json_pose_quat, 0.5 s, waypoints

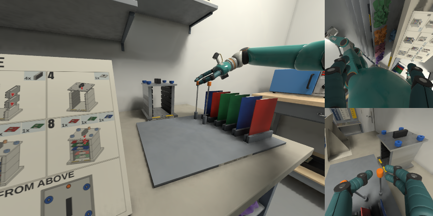R 424 -594 205, 61 62 -50, 71 -70 0, 27, tips 0 -23 145, 12 21 147, -12 22 146. L 94 362 85, 40 -71 -58, 61 -27 75, 126, tips 0 75 145, 12 -74 147, -12 -74 147. Base. Head -46 16. Camera 173 -67 229, 67 -69 -28, -72 -70 0
{"right": {"position": [0.424, -0.594, 0.205], "rotation": [0.193, -0.799, -0.336, -0.461], "gripper": 0.027, "thumb": [0.000, -0.023, 0.145], "index": [0.012, 0.021, 0.147], "middle": [-0.012, 0.022, 0.146]}, "left": {"position": [0.094, 0.362, 0.085], "rotation": [0.457, 0.797, 0.394, 0.023], "gripper": 0.126, "thumb": [0.000, 0.075, 0.145], "index": [0.012, -0.074, 0.147], "middle": [-0.012, -0.074, 0.147]}, "base": [0.000, 0.000, 0.000], "head": [-0.801, 0.280]}

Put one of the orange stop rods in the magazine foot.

{"right": {"position": [0.424, -0.593, 0.204], "gripper": 0.011, "thumb": [0.000, -0.014, 0.145], "index": [0.012, 0.012, 0.147], "middle": [-0.012, 0.013, 0.146]}}
